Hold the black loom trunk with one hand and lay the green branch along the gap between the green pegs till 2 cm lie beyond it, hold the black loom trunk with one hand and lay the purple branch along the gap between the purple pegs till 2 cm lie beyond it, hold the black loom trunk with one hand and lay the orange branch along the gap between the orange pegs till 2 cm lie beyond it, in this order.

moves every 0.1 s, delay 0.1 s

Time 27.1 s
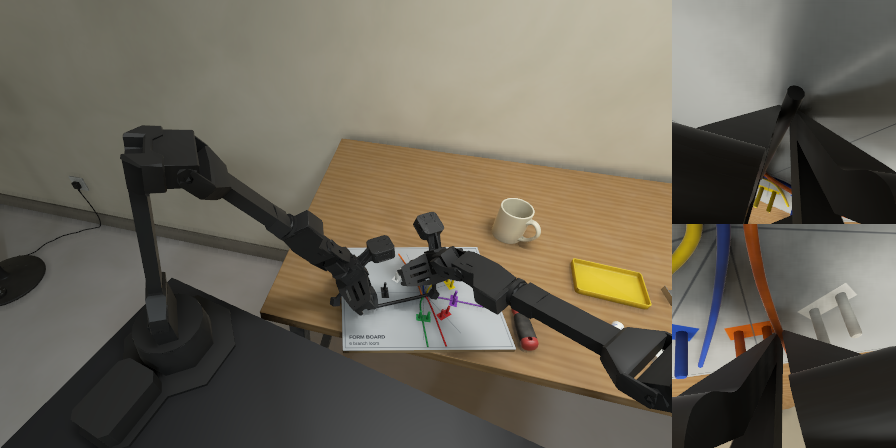C544 R545668387473575560405489471002 L522673366557582500461527588007

R505467501507521501500
R505478503505518500500
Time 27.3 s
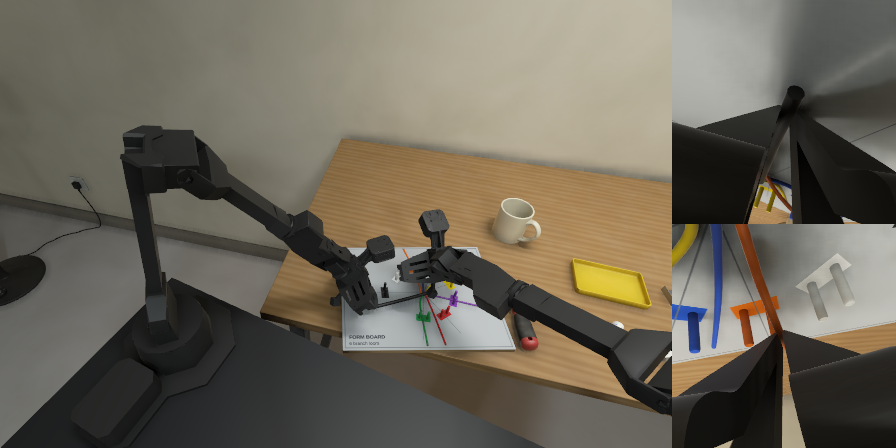C544 R546666386481574565402489484002 L522673366557582500461527588007

R503480505504512500500
hold
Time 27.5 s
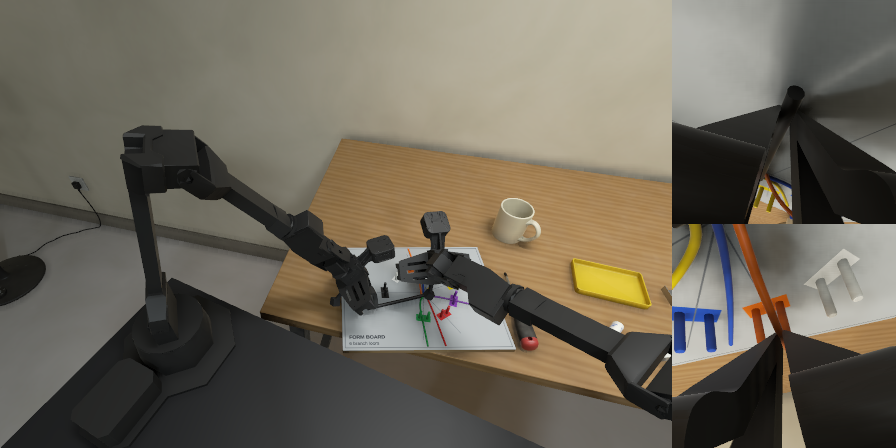C544 R548665386487574566401490492002 L522673366557582500461527588007

hold
hold
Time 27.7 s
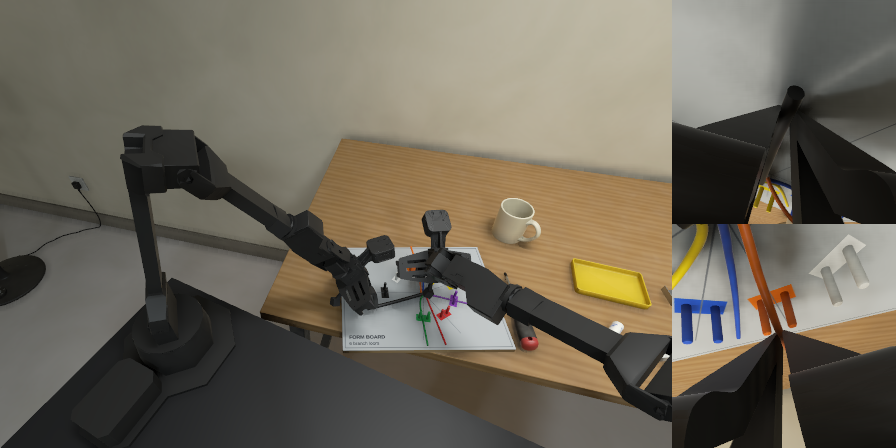C544 R548665386489574567401491494002 L522673366557582500461527588007

hold
R498488507502500502500
R500493509500500502500
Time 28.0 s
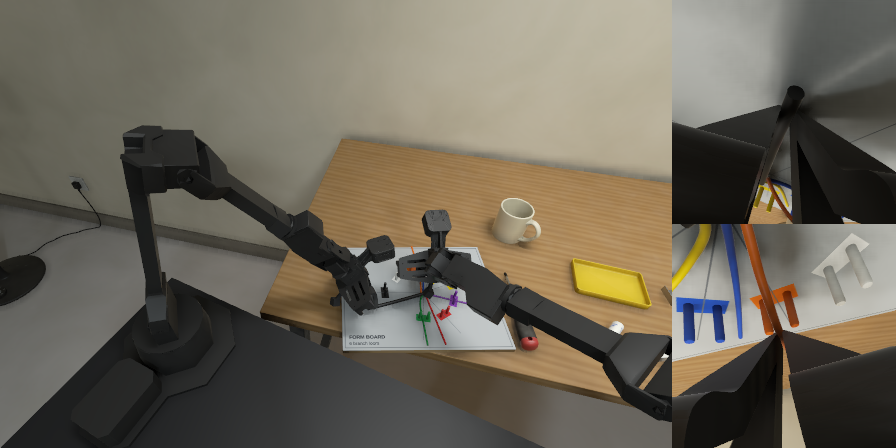C544 R548665386489574567401491494002 L522673366557582500461527588007

R501500511497499501500
R503505514495500501500
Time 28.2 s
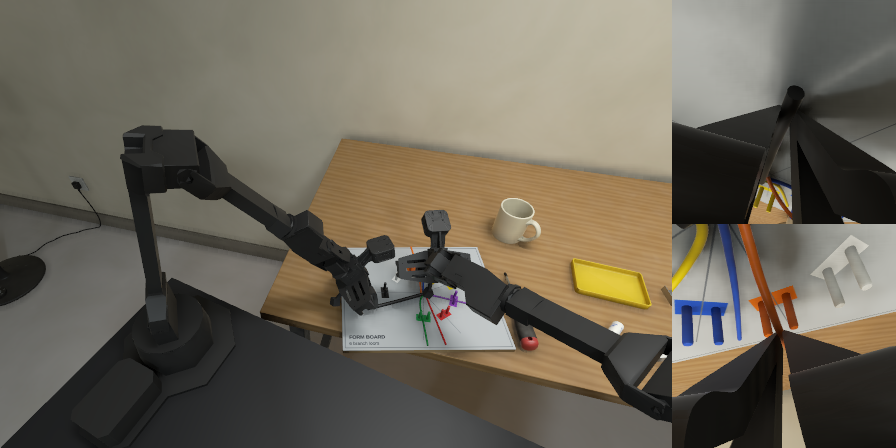C544 R548666387489575566401491494002 L522673366557582500461527588007

R503505514494500502500
R502503512495501502500
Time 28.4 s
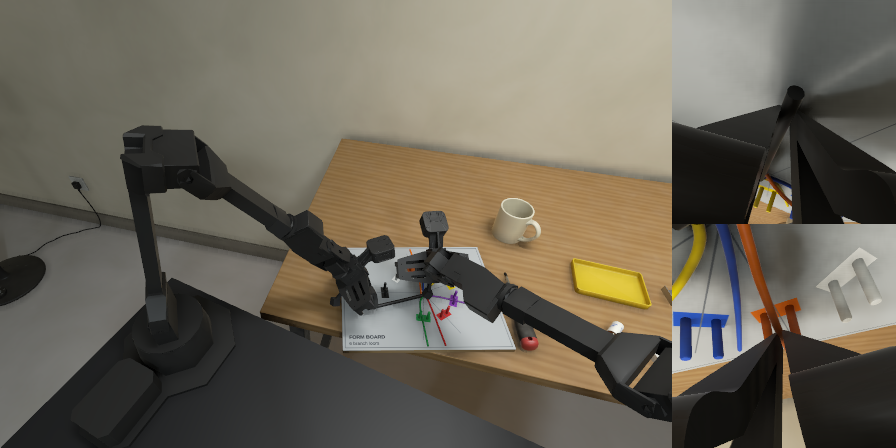C544 R548670388489578562401491494002 L522673366557582500461527588007

R500496509
R498490507500500502510
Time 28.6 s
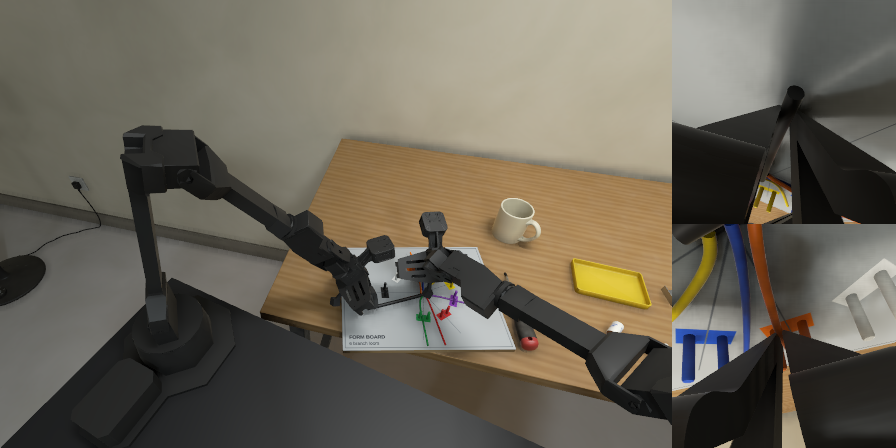C544 R549673389489580559401491494002 L522673366557582500461527588007

hold
hold
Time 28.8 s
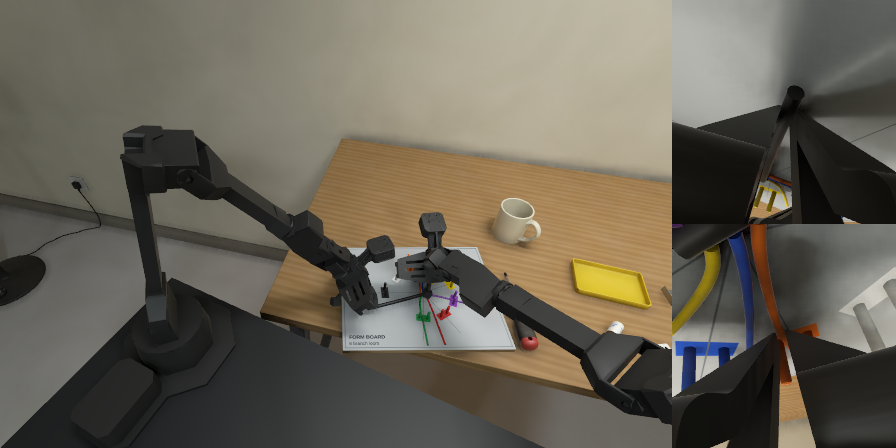C544 R549674389489581558401491495012 L522673366557582500461527588007

hold
hold
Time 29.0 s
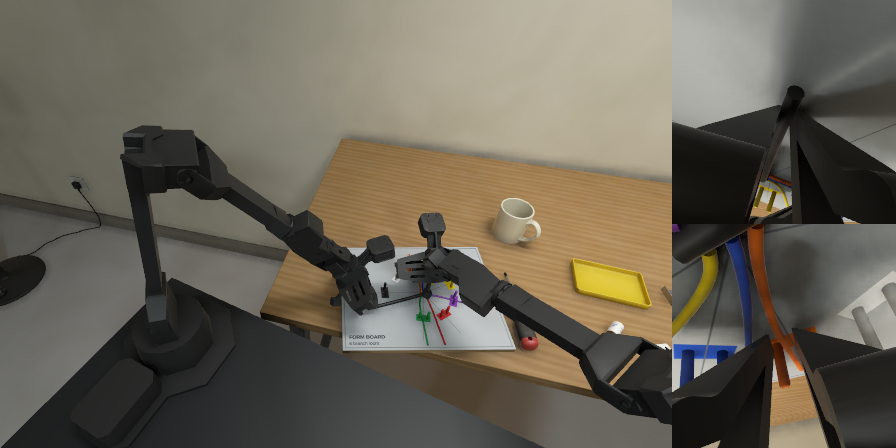C544 R549674389489581557401491494012 L522673366557582500461527588007

hold
R498473505504500502505
R498462501504499502517
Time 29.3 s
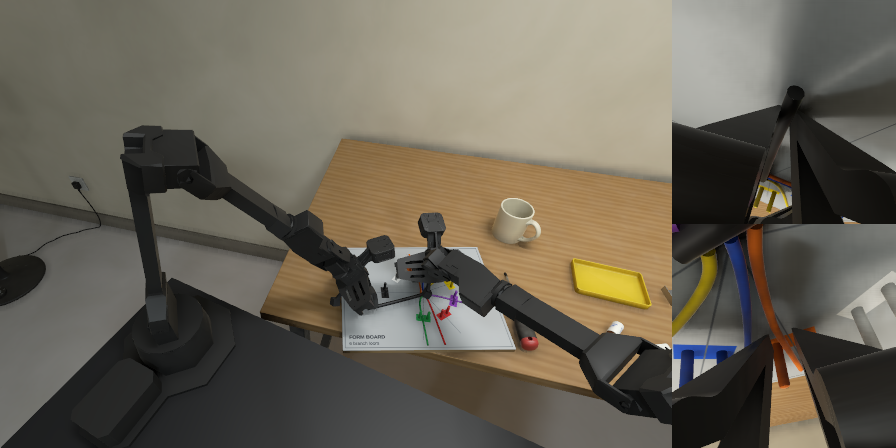C544 R549674389489581557401491494017 L522673366557582500461527588007

R500449494503498502500
R505439485503495501515
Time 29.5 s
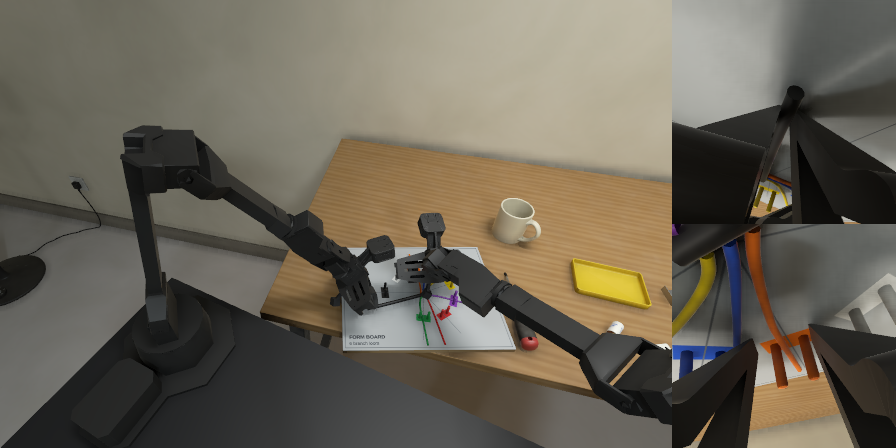C544 R549673388489582556401491494029 L522673366557582500461527588007

R511437470501488501500
R519446455499481500500
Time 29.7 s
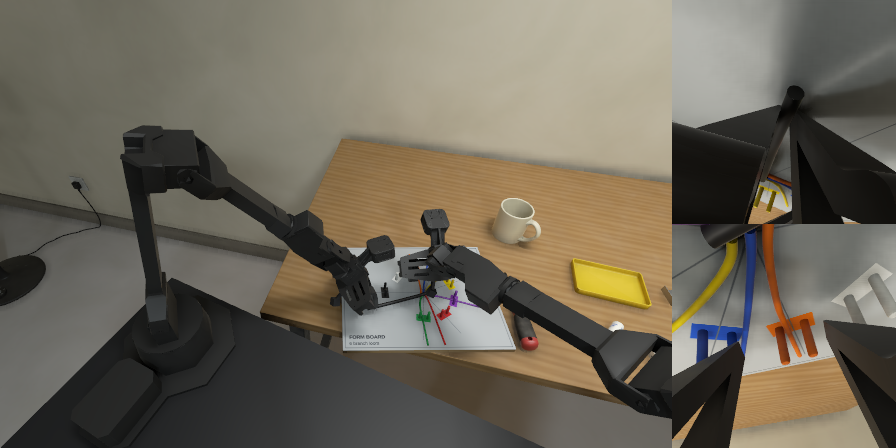C544 R550666384488583555401492489044 L522673366557582500461527588007

R525459444497475499500
R529471440496473499500
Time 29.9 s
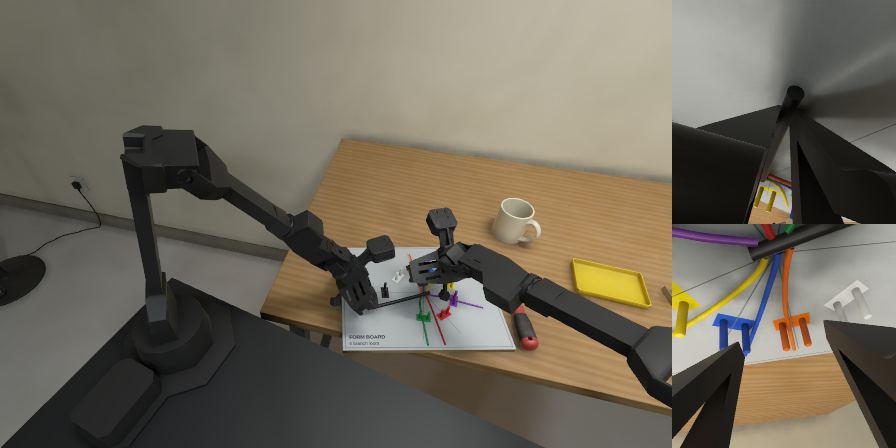C544 R553662374482585550403494475044 L522673366557582500461527588007

R526479448496477500500
R520484459498483501500
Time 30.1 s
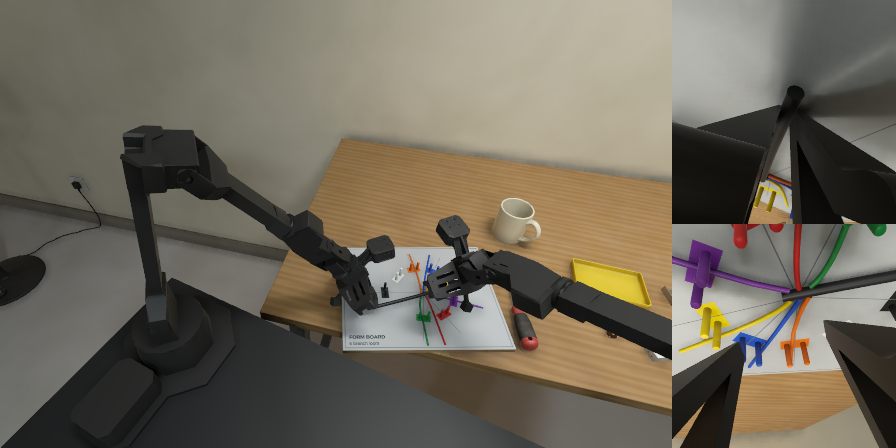C544 R558662365477587543408495461044 L522673366557582500461527588007

R511484476500490502500
hold
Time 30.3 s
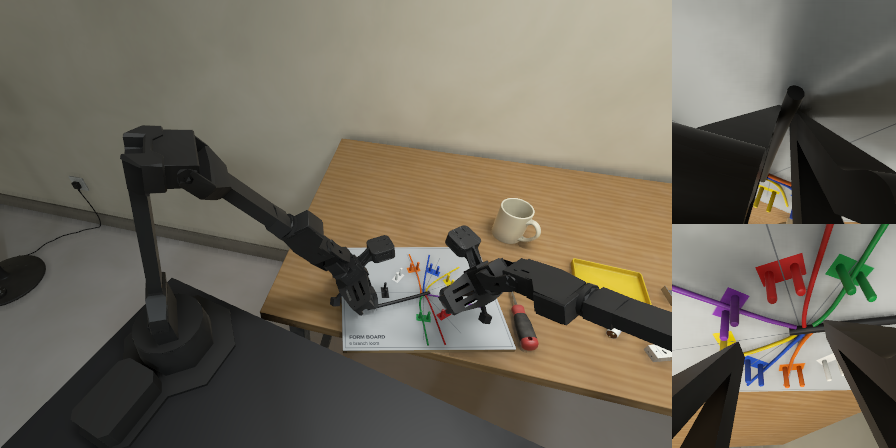C544 R561662359474588539411494454044 L522673366557582500461527588007

hold
hold
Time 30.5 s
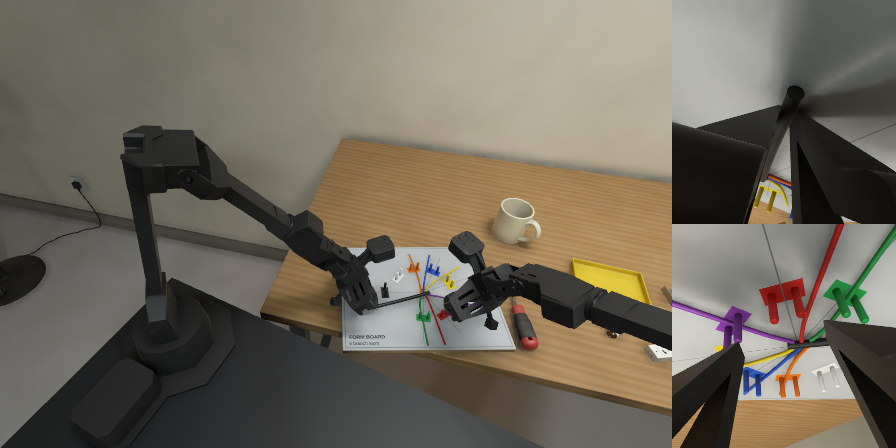C544 R561663358473589538412494453044 L522673366557582500461527588007

R497491504503501502492 L505491503500500498511
R493502504503501502490 L506486506500499497500
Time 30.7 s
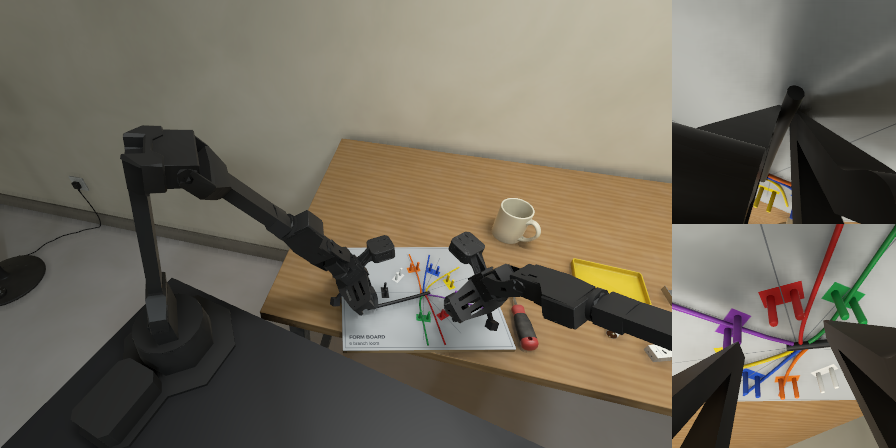C544 R561663358473589538412493453038 L522673366557582499461528588015

R490510507 L506486509
R487517510503501501500 L506485510501499497507
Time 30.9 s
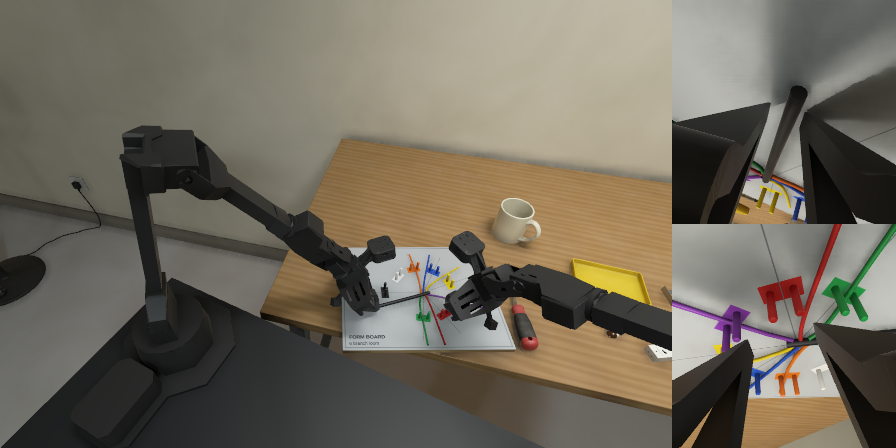C544 R560664358473588539411493454034 L522673366556583499461528588018

R487514511 L506480508
R488504512 L505473506501500496505
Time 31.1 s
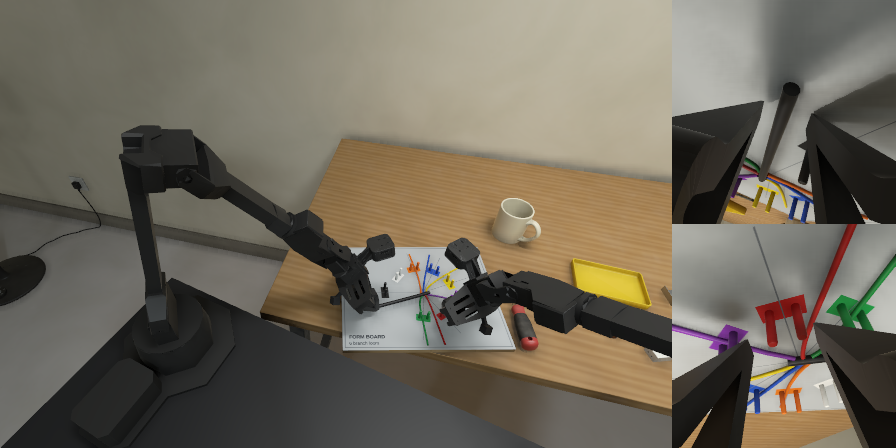C544 R559670359474589539411494455034 L521673367556583499460528587025

R491496511 L502462504500502496500
R493492509503500502466 L496455503500503497503
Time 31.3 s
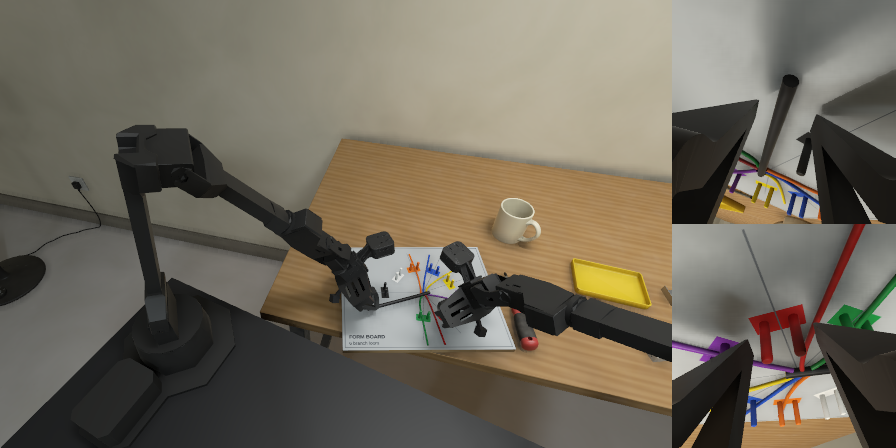C544 R559671360474588539411494454034 L521670366556583498460529587030

L487453501500503499500
L479454498500503500504
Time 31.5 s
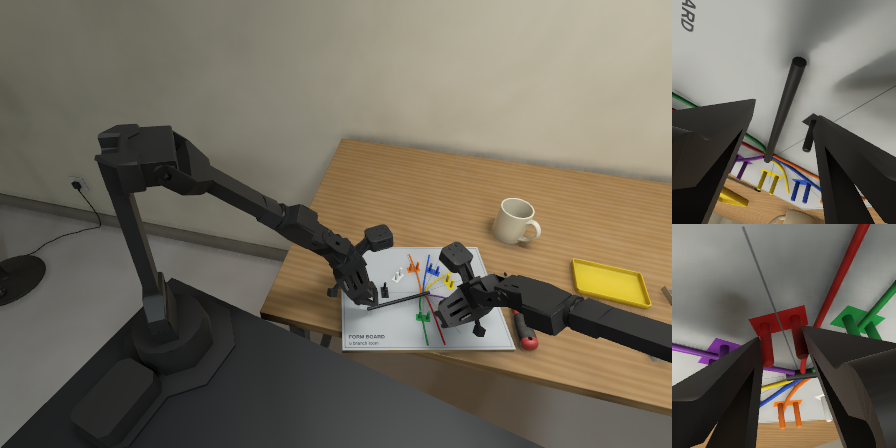C544 R559671360474588539411494454022 L519664366556583496461531587033

R494489511 L472455495500502501500
R494489517502501502500 L468457494500502501503
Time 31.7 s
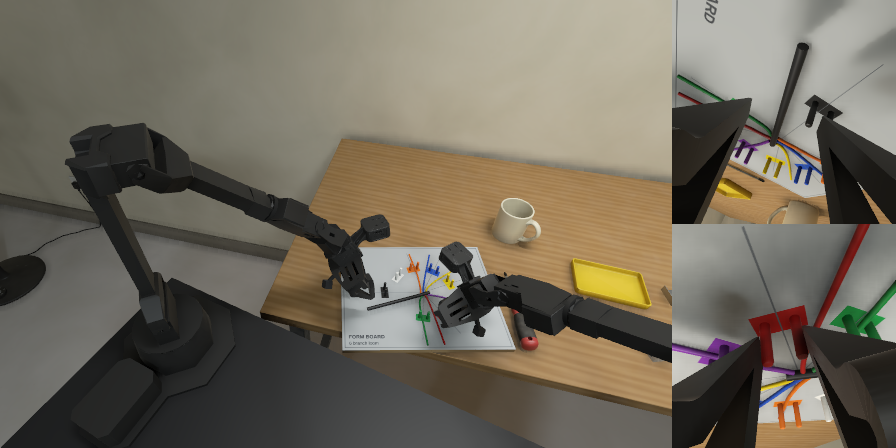C544 R558671360474588539411494454023 L515658365555583494462531587037

R492489525 L468458494500501501500
R490489532 L470460494500501501500
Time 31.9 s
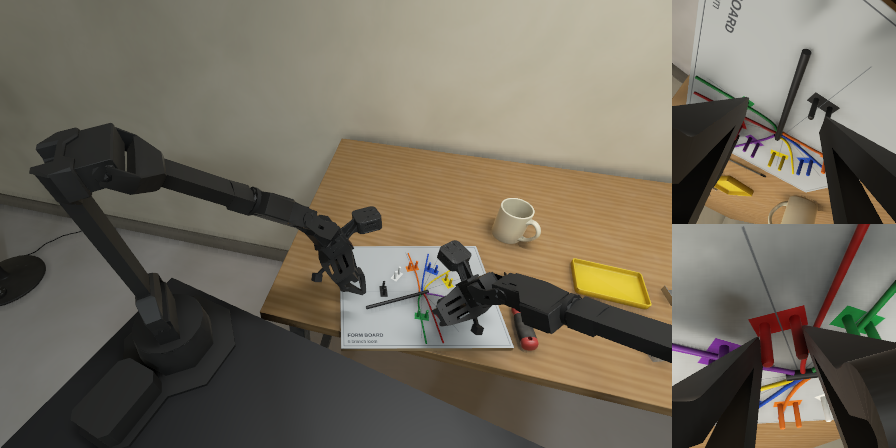C544 R557672362474589538411494455023 L510652364554584493462531587040

R489489537 L475466495
R488488539504500502500 L481472496500501500500
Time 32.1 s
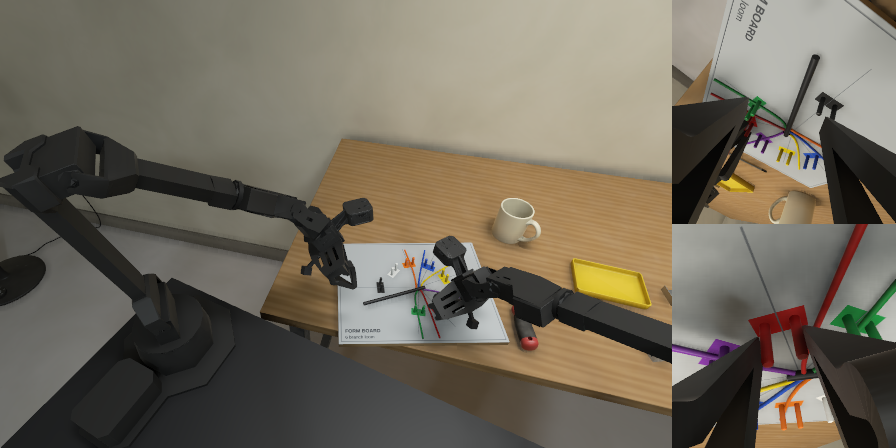C544 R556672366474589538411493455023 L506647363553585493462531587040

R488488541 L488480498
R487487542
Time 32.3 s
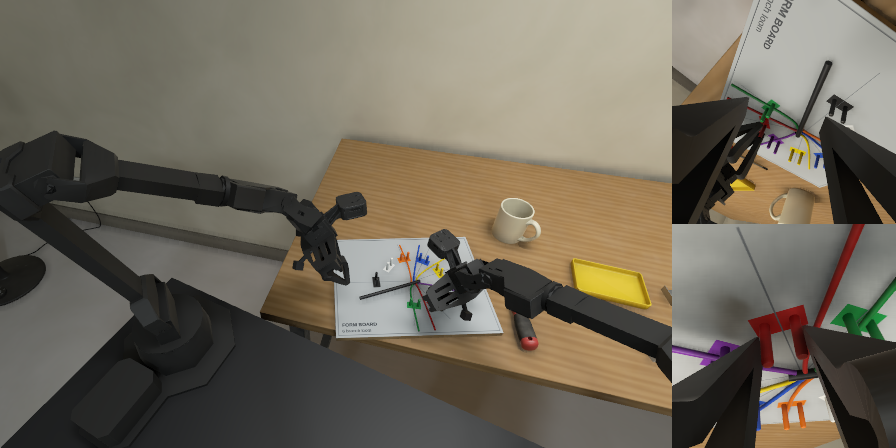C544 R554672371474589538411494454023 L504644362552585492463531587040

R487486542
R487485541
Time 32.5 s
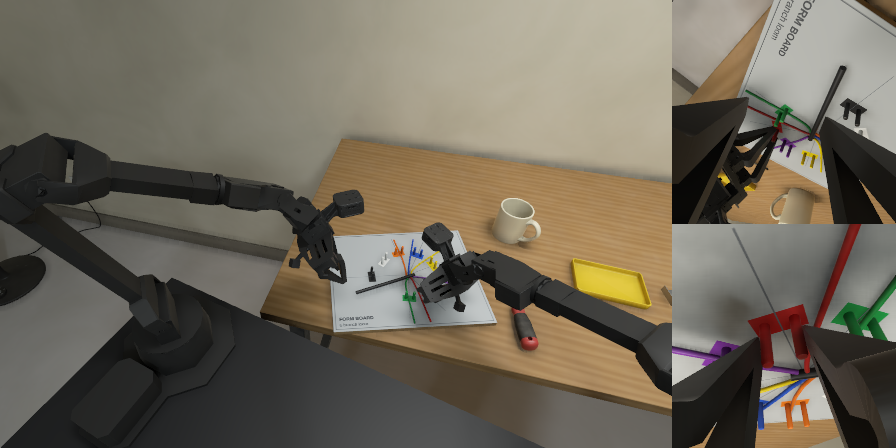C544 R552672376474589538411494454023 L503643362552585492463531587040

R489485536
R491484530
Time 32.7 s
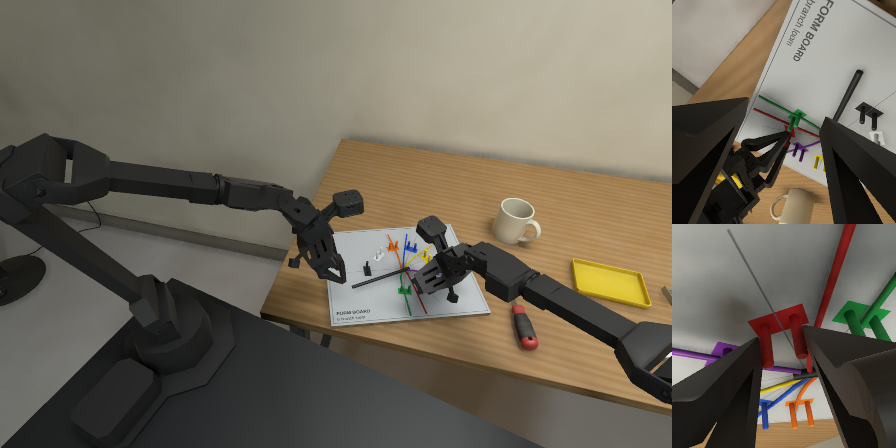C544 R549672381474589538411494454023 L503643362552585492463531587040

R495484522
R498484516
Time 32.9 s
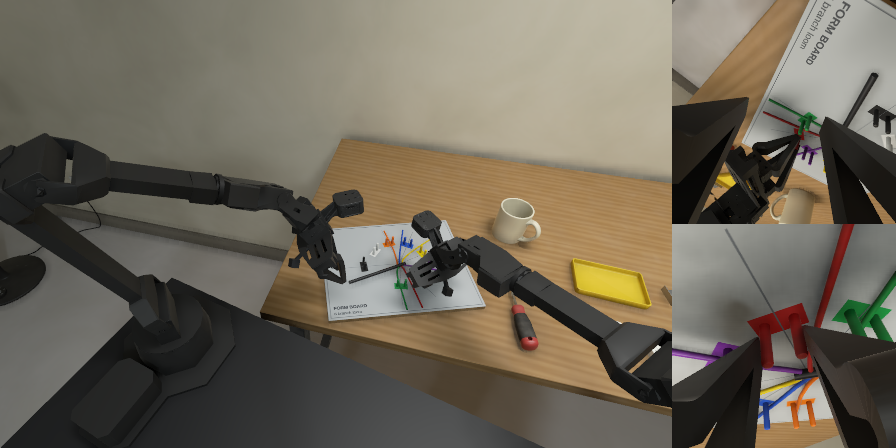C544 R548672383474589538411494454023 L503643362552585492463531587040

hold
hold
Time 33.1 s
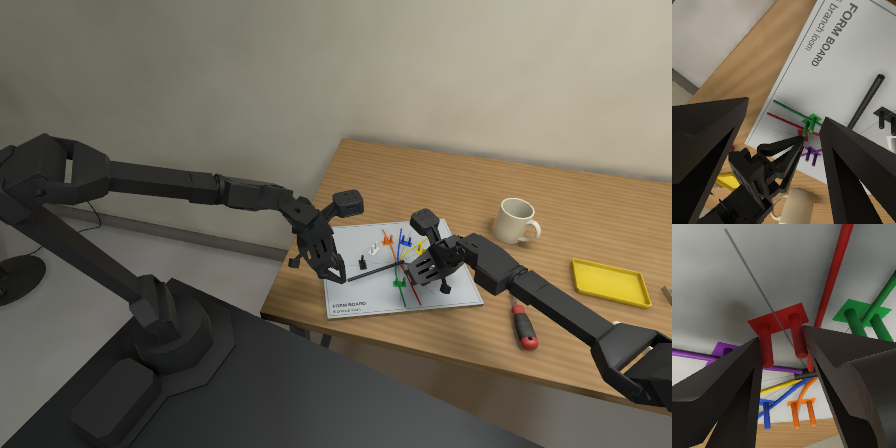C544 R548672384474589538411494454023 L503643362552585492463531587040

R500479508504501502511
R499474506505501503500
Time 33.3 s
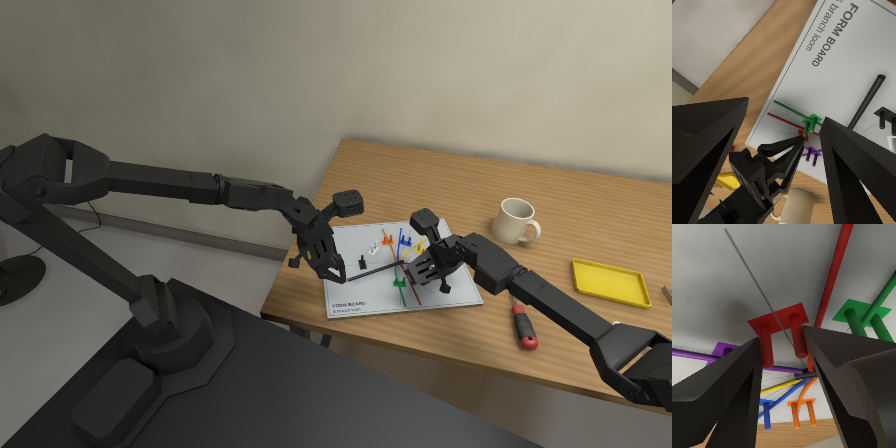C544 R548672384474589538411494454033 L503643362552585492463531587040

R498473506
R498471505505501503503
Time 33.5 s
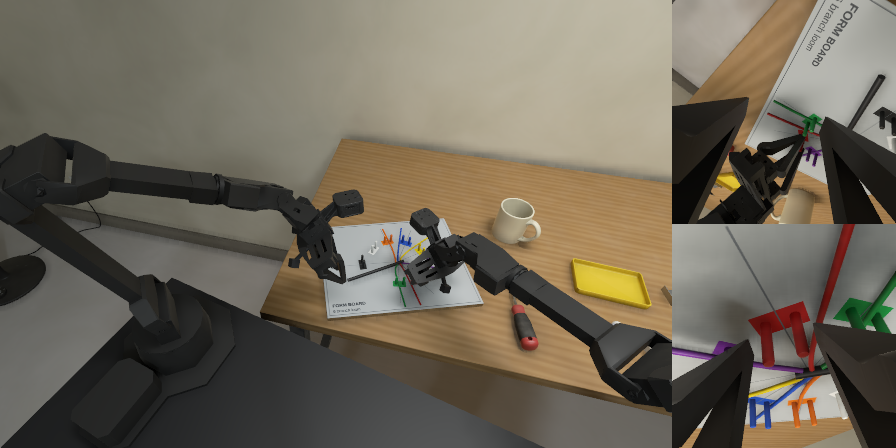C544 R548672384474589538411494454034 L503643362552585492463531587040

R498463503
R500455500
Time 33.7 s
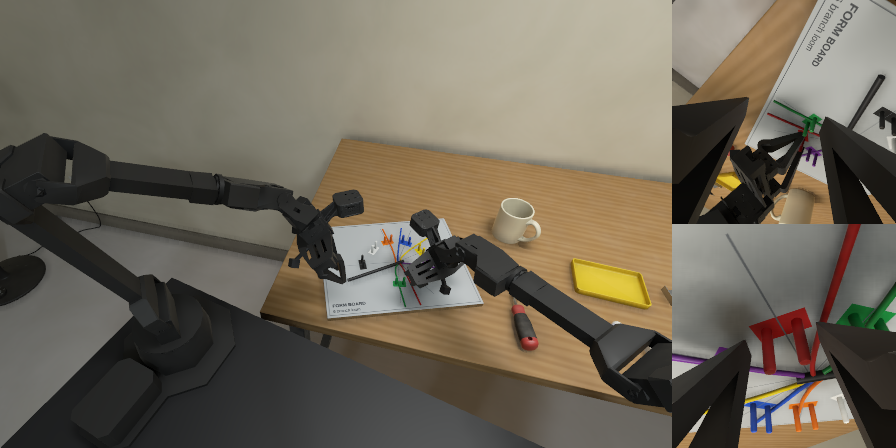C544 R548672384474589539411494455037 L503643362552585492463531587040

R506445492504500502500
R513436483503500502500
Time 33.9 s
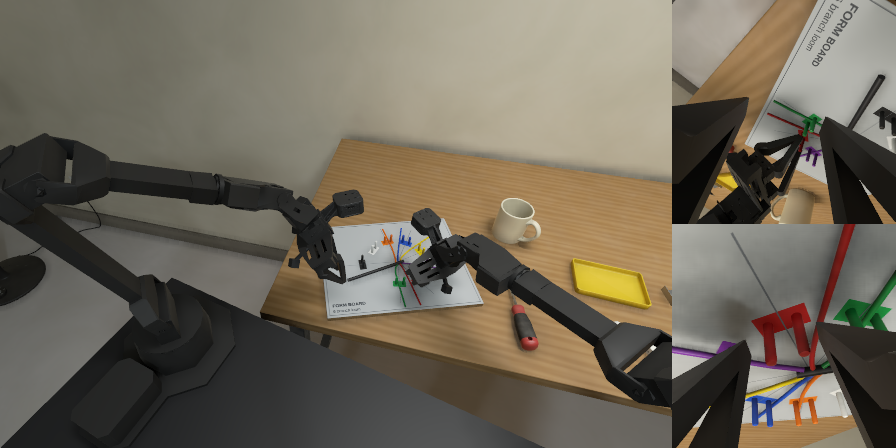C544 R549669383474589538411494455037 L503643362552585492463531587040

R520431469500499501500
R526430456498499500503
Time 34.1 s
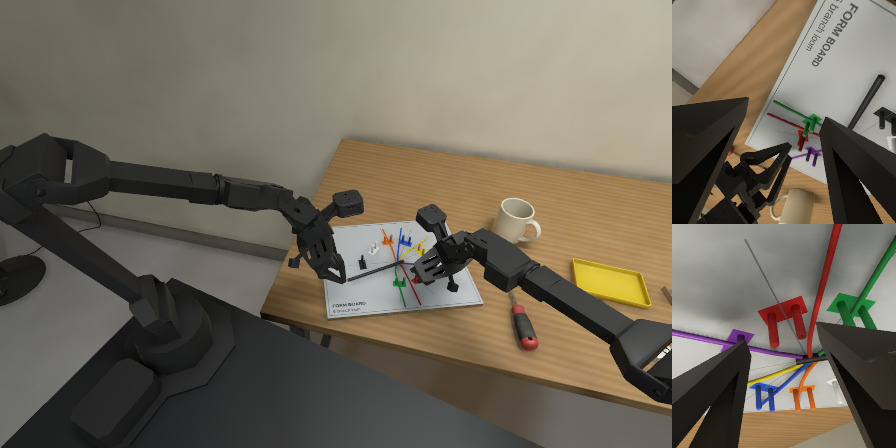C544 R552663378475589537411494455037 L503643362552585492463531587040

R531431447496499499500
R534433444496499498500
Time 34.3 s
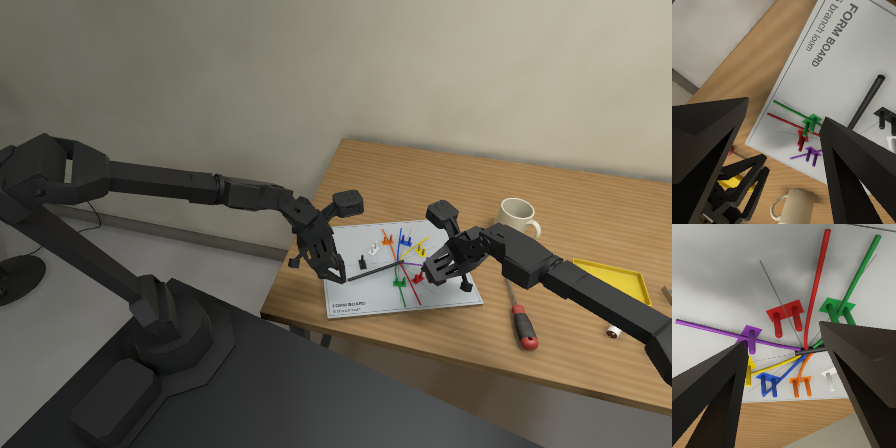C544 R556655370476591534411493454040 L503643362552585492463531587040

R531441451497499499500
R525451462498500499500
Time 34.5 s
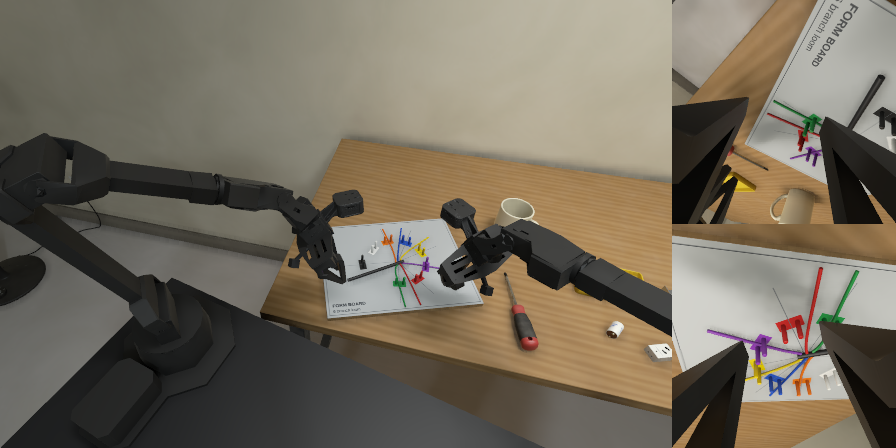C544 R560649363477592531411493454040 L503643362552585492463531587040

R517464477
hold
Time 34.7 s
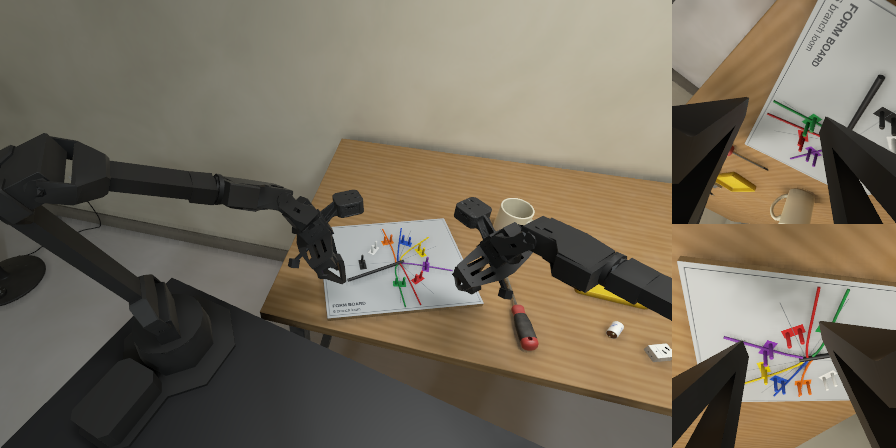C544 R563644357478593528412493454040 L503643362552585492463531587040

hold
hold
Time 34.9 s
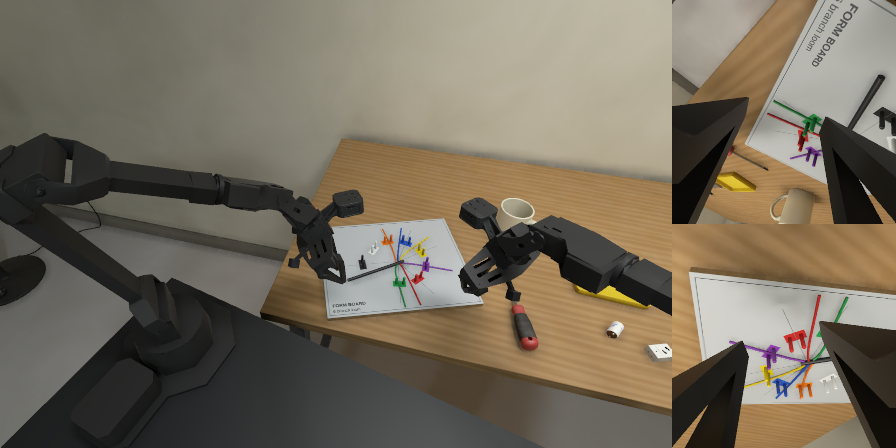C544 R565643355479594527412493454040 L503643362552585492463531587040

hold
hold
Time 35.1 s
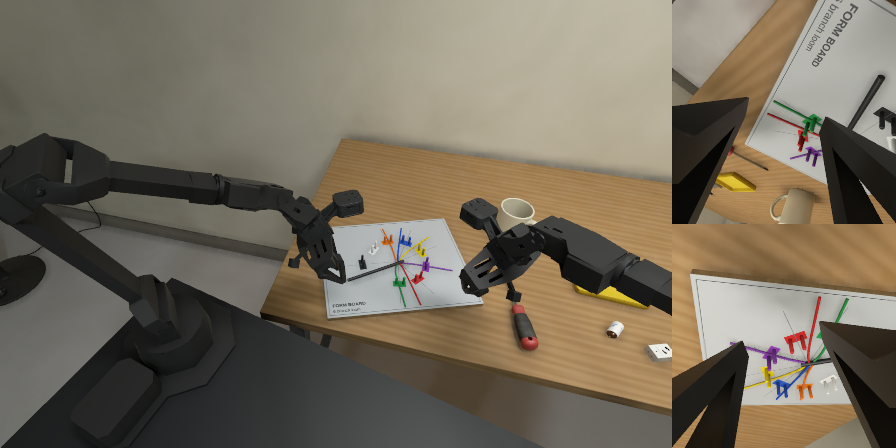C544 R565643355479594527412493454040 L503643362552585492463531587040

hold
hold
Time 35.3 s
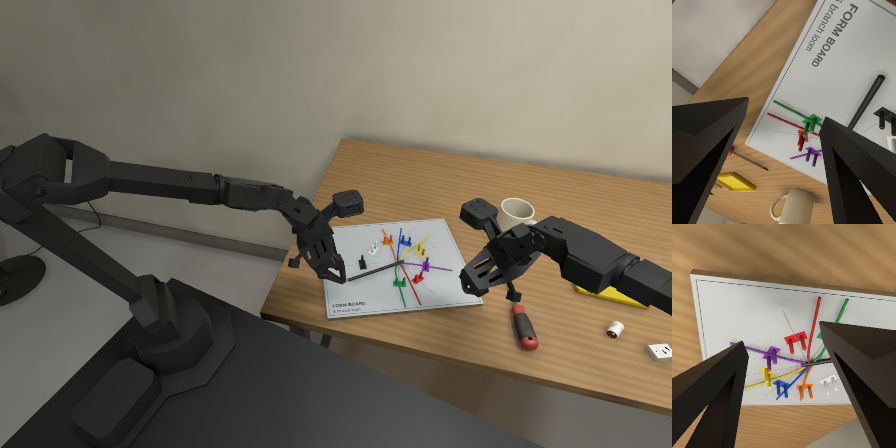C544 R565643355479594527412493454040 L503643362552585492463531587040

hold
hold
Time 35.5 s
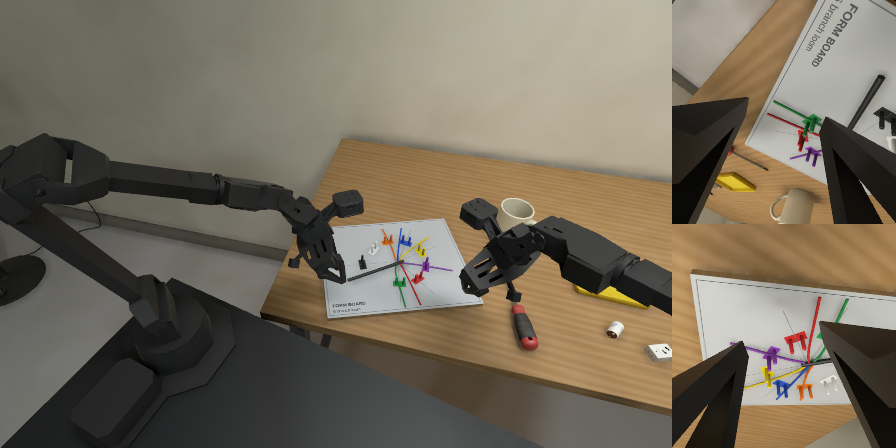C544 R565643355479594527412493454040 L503643362552585492463531587040

hold
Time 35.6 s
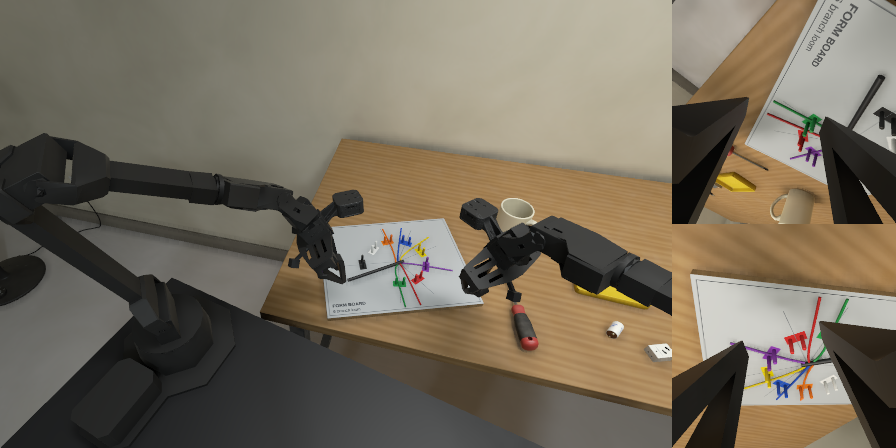C544 R565643355479594527412493454040 L503643362552585492463531587040

hold
hold
hold
hold
hold
hold
hold
hold
hold
R502481502
done
